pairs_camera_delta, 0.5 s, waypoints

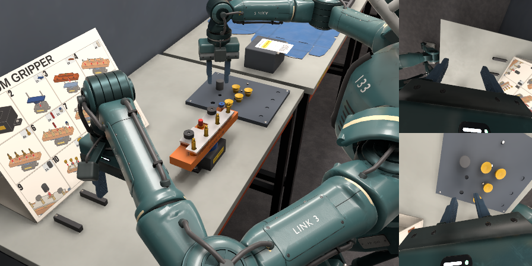R 55 -160 1252, 1 80 60, 100 -5 6, 38. L -134 113 730, -2 81 59, -88 -30 38, 76. Base. Camera 699, 0 -80 -60

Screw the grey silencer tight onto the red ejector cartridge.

R: position x=+8 y=-24 z=+63 rotation rx=-0.3 ry=-41.8 rz=-31.3 | L: position x=+0 y=+0 z=+0 | base forward=+0 left=+0 turn_left=+0.0
